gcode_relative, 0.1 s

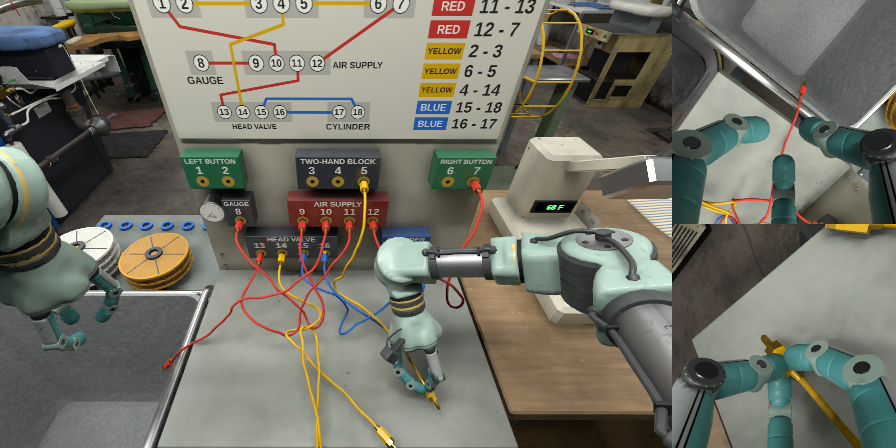R 379 -166 917, -53 -25 -81, 73 35 -58, 3, tips 0 -5 142, 11 2 144, -12 3 144. L 373 359 1128, 5 13 -99, 34 93 14, 26, tips 0 21 146, 18 -10 146, -18 -11 146. Base. Head 0 40. Camera 111 2 1535, 76 0 -65, 0 -100 0

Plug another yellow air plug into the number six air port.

T1 G91 G1 X1.8 Y-1.1 Z11.9 A1.5 B-0.5 C2.3 S0.3
T1 M100 (index) -1.0 -0.9 -0.9
T1 M100 (middle) 0.9 -0.8 -0.9
